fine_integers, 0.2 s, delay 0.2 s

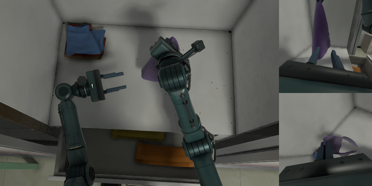R 613 -64 1158, 76 0 -65, -40 -79 -47, 3. L 545 84 975, 26 -96 -1, -94 -25 -23, 38. Base. Camera 237 15 1916, 27 0 -96, 5 -100 1
61327,-6423,115753,-24857,8557,-11444,302,54472,8370,97510,13198,-12730,15578,3814,0,0,0

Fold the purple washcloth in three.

61321,-6426,115769,-24869,8538,-11454,278,54490,8401,97478,13196,-12727,15579,3814,-17,0,0
